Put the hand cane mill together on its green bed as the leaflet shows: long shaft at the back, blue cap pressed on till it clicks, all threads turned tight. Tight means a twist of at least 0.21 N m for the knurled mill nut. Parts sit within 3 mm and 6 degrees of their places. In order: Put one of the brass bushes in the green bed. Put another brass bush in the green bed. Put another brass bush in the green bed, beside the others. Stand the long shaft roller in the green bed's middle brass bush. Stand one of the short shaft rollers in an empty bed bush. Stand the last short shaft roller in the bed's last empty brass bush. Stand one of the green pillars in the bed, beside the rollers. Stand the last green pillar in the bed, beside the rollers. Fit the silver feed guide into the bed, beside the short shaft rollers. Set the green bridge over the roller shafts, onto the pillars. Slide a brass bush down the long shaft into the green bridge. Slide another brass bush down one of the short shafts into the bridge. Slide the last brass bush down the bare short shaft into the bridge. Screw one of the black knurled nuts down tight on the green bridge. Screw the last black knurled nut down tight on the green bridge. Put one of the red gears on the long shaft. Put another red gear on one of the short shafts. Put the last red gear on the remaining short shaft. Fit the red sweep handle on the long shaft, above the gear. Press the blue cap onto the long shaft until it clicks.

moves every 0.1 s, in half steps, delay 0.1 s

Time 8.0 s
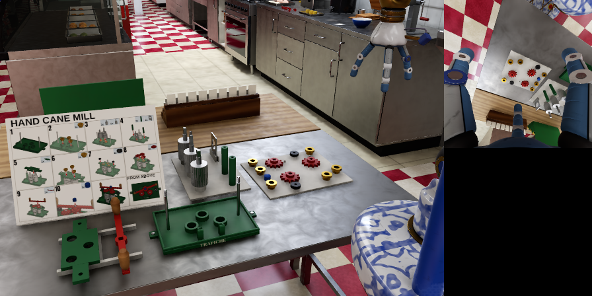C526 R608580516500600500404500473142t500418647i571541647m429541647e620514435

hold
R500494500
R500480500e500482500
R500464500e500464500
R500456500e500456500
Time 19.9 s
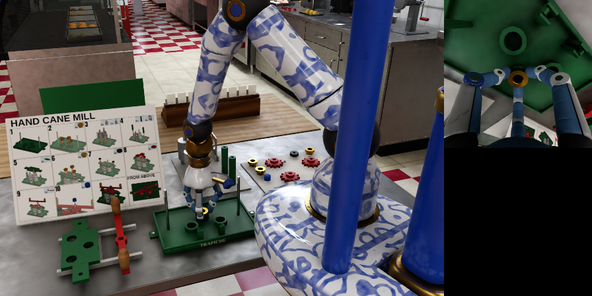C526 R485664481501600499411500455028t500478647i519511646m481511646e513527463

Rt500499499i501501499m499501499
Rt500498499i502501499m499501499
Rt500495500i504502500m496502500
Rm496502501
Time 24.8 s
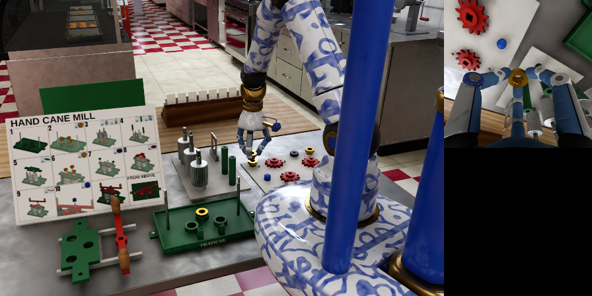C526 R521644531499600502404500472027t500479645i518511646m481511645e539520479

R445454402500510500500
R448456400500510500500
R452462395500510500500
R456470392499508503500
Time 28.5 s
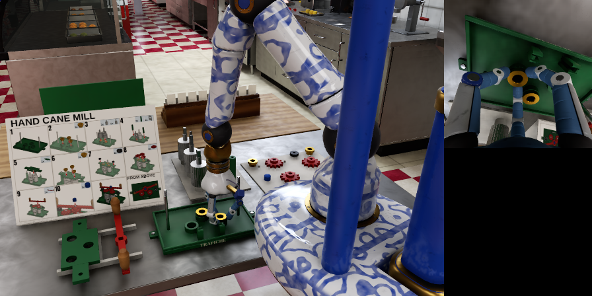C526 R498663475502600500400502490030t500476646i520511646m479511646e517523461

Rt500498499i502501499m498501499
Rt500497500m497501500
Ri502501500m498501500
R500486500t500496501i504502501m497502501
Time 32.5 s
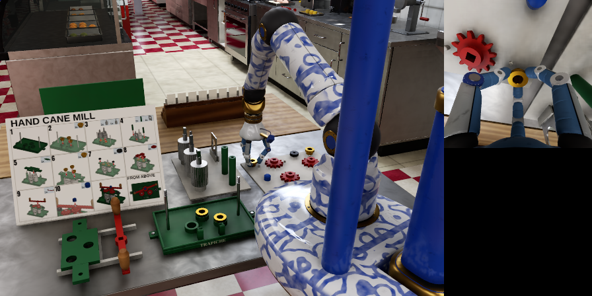C526 R525666558500600500400500491027t500479646i519511646m481511646e536544503

Ri479488488
R500494500
R500472500
R498444497
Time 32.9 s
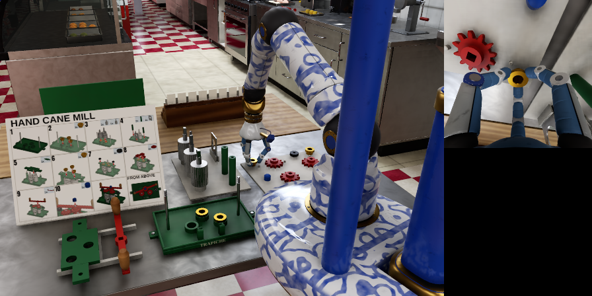C526 R525665558500600499400500491027t500479646i519511646m481511646e536544503

R495414489
R490396478
R479400459500500500500
R467416438500498500500
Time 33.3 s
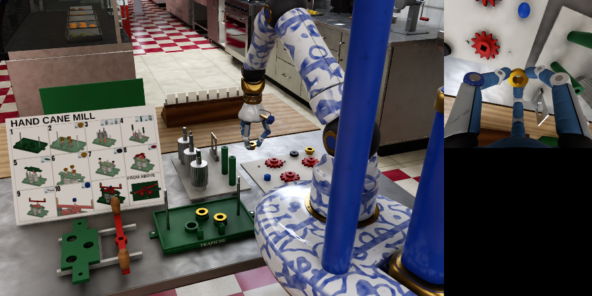C526 R523645555500600500400500491027t500479646i519511646m481511646e537533495

R456442418500498500500
R448468402500500500500e485454425
R445494395500500500500
R443510391
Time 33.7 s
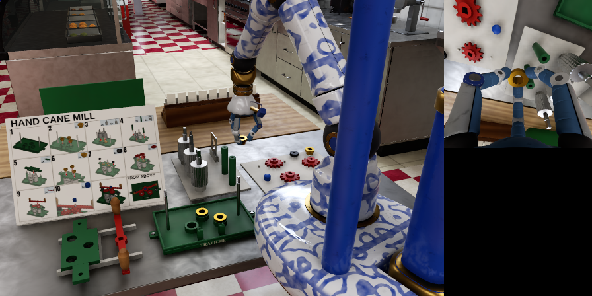C526 R513635536500600502400500490027t500479646i519511646m481511646e537520479

R443518391500500500500
R443520391
R443518391501498502500
R443518391
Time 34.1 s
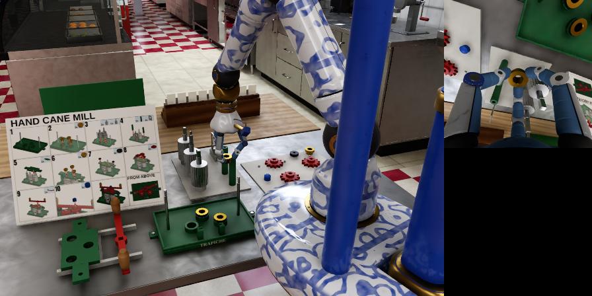C526 R502638515500600503400500490027t500479646i519511646m481511646e533516467

R444520390
R444520393500500500500
R444522393
R446526396501498502500e461510449
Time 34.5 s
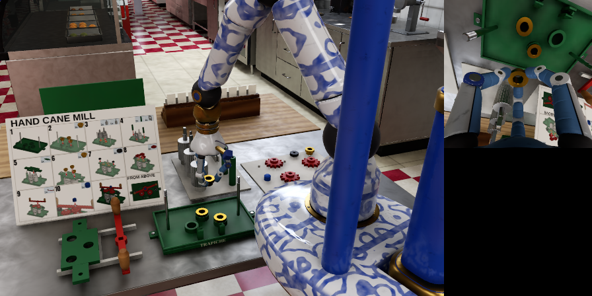C526 R489643487499600504401500489027t500479646i519511646m481511646e527515456

R455540412e452520458
R465556432e449532474
R477560460e452536494
R490552482e460530505
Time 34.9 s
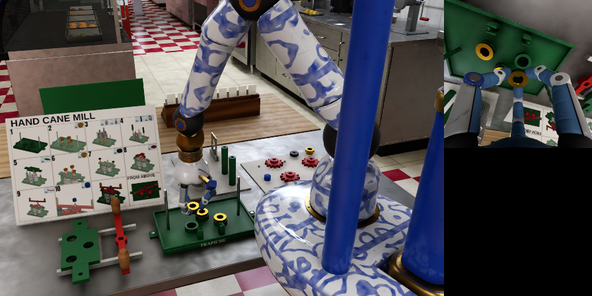C526 R480652471499600505401500489027t500479646i519511646m481511646e517519447

R498530494e478518507
Rm520487488e496504505
hold
hold
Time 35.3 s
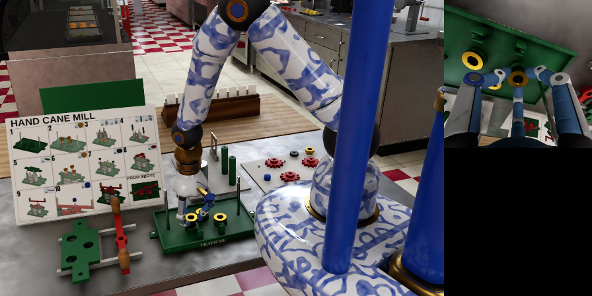C526 R479659468499600505401499489027t500479646i519511646m481511646e511524447

R501504502503500501500
R501510502504500499500
R500508500
R499504498
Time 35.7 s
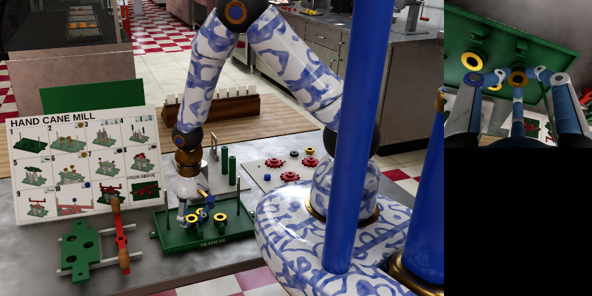C526 R479661468499600507401500489027t500479646i518511646m481511645e510525446

R501502497
R502502496
R502502499
R500504500496500498500i480487489m521488488
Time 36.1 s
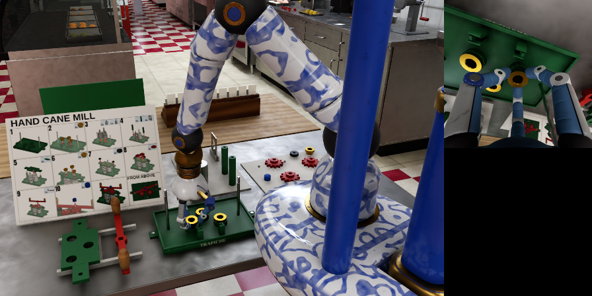C526 R479661468499600507401500489027t500479646i518511646m481510645e510525446

R499510503491500497500
R499512506488500496500
R498506504491500497500
hold
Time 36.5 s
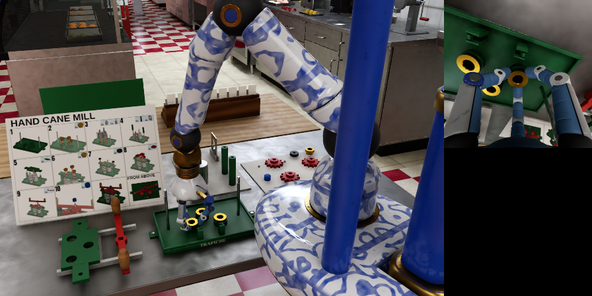C526 R479663468501600500401501489027t500479646i519510646m481511645e509527451

R500500500
hold
Rt500513494i484491492m516491492
Rt500504498i494497498m506497498
Rt500499500i501500500m499500500
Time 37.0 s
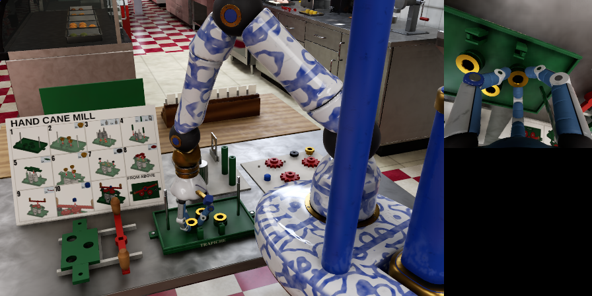C526 R479663468502600499401502489027t500479646i519510646m481511645e509527452

Rt500499500i501500500m499500500
Rt500499500i501501500m499501500
Rt500498500i501501500m498501500
Rt500495500i504503500m496502500
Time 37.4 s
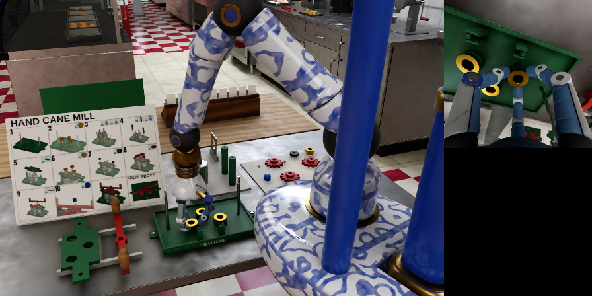C526 R479663468502600499401502489031t500476646i521511647m479512646e509527452

Rt500495500m496502500
hold
Ri502501500
R500496500t500502501i497499500m502499501
